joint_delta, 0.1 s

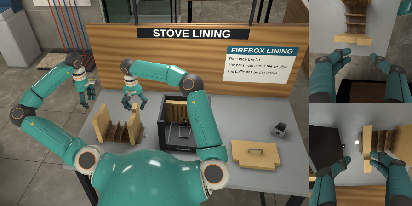R joints 150 19 -97 66 134 -87 -18, 425 143 218, -1 -1 -100, 0 100 -1, 44, tips 0 -31 146, 12 30 146, -12 30 146. L joints 149 101 -97 107 -61 108 -141, 387 361 269, 2 -1 -100, -100 0 -2, 43, tips 0 31 145, 12 -30 146, -12 -30 146. Torso joints 425. Base. Camera -442 -158 1038, 73 17 -66, 17 -98 -7

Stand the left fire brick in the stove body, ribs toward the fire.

R488464497469495514496501t500500500i500500500m500500500 L500513499489489519477501t500500500i500500500m500500500 B500500500
